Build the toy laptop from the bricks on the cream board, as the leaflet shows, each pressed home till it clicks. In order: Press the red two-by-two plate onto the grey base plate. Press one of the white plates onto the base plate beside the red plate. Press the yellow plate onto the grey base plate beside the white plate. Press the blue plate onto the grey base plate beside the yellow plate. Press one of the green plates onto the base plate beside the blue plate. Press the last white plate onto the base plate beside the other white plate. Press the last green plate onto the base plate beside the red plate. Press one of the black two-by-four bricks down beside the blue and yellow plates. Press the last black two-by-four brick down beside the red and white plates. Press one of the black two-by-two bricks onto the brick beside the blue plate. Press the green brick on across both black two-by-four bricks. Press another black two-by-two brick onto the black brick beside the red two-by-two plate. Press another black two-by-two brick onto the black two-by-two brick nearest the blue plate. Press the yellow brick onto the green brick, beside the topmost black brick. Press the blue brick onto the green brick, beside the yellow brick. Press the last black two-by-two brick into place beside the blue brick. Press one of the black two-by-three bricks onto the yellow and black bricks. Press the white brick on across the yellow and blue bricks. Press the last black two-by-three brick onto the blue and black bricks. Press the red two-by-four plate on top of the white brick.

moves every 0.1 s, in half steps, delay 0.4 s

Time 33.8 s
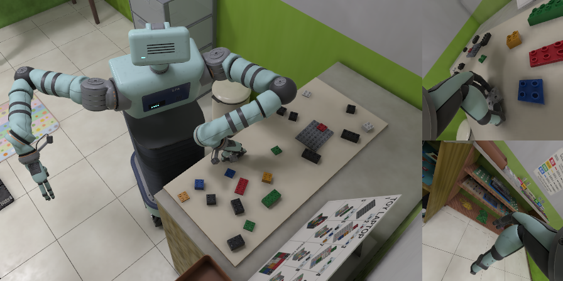C553 R358765402500600500541500409081t513490603i518589604m503590605e328721493 L523764430500600500406500465017t514481590i514441591m505463558e561697453

L501480503t501498499m500500499
L501480503t501497499i501503499
L501482503
L502488501
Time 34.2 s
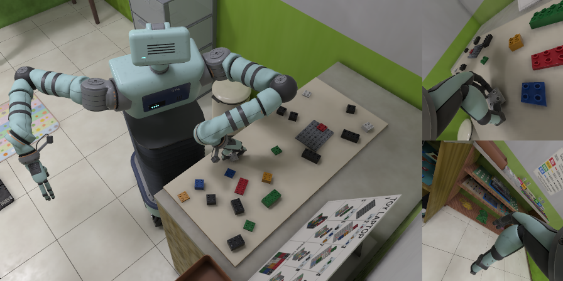C553 R358765402500600500541500409081t513490603i518589604m503590605e328721493 L523761431500600500406500465017t514481591i514441591m505463557e561695454

L502494501
hold
hold
L511488501500504500500
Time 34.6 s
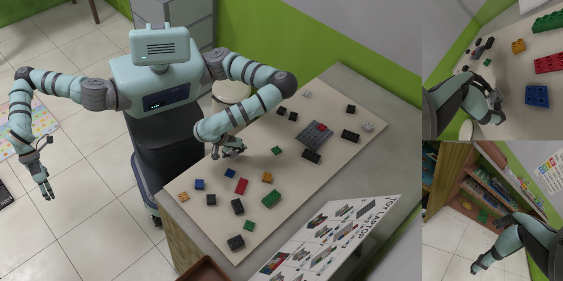C553 R358765402500600500541500409081t513490603i518589604m503590605e328721493 L523758431500600500406500465016t514481591i515441591m505463556e561692455

L526478498499508502500
L551478493498518504500
L574486492496526503500
L590492493496530503500e550496572
L598496495496530503500
